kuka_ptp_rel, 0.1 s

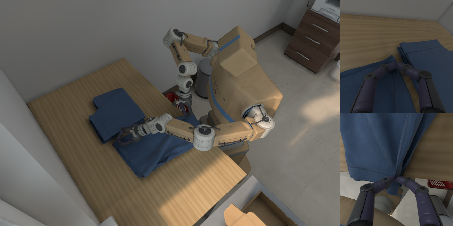R joints 124 4 -99 111 -60 23 -86, 296 -7 46, -8 20 -98, 33 -92 -22, 0, tips 0 -9 143, 0 6 143. L joints 101 5 -105 60 -37 -23 -122, 696 54 46, 78 -21 -59, -2 -95 31, 0, tips 0 9 143, 0 -7 143. Torso joints 317. Base. Camera 674 733 1157, -21 -56 -80, -95 29 4

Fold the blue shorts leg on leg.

L: PTP_REL {A1 -0.05, A2 -0.13, A3 -0.02, A4 -0.25, A5 0.05, A6 0.08, A7 -0.07}
